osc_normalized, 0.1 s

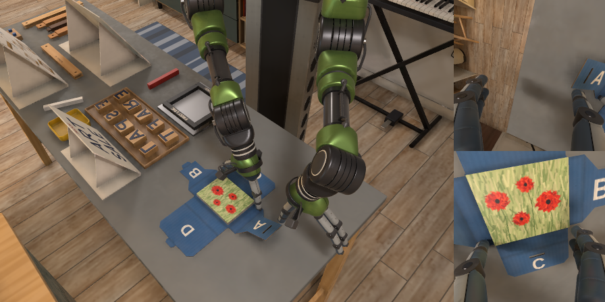R 441 145 26, -6 -14 -99, -38 -91 15, 126, tips 0 -76 145, 12 74 147, -12 73 147. L 522 372 99, 2 23 -97, -12 -96 -24, 126, tips 0 79 144, 12 -74 147, -12 -74 147. Base. Camera 969 446 845, -56 -37 -74, -51 86 -3

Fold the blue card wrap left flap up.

[0.000, 0.000, 0.000, 0.000, 0.000, 0.000, -1.00, 0.000, 0.000, 0.000, 0.000, 0.000, 0.000, 0.000, 0.000, 0.000, 0.004, 0.030, -0.085, 0.000, 0.000, 0.000, -1.00, 0.000, 0.000, 0.000, 0.000, 0.000, 0.000, 0.000, 0.000, 0.000, 0.000, 0.000, 0.000]
